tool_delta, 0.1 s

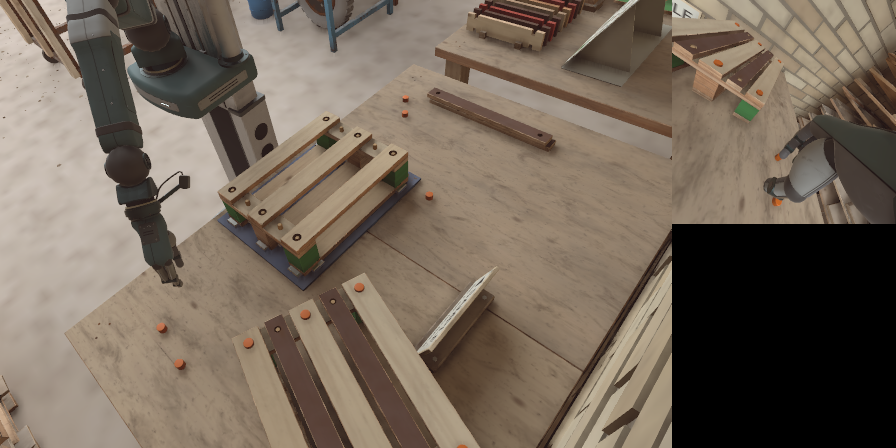R -417 729 495, 0 100 0, 21 0 -98, 21, tips 15 22 125, 15 72 125, 7 44 74. Base. Camera 1738, -9 77 63, 99 12 0

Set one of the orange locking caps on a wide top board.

R499500499500500500499t499500499i500500500m500500500 B535500512
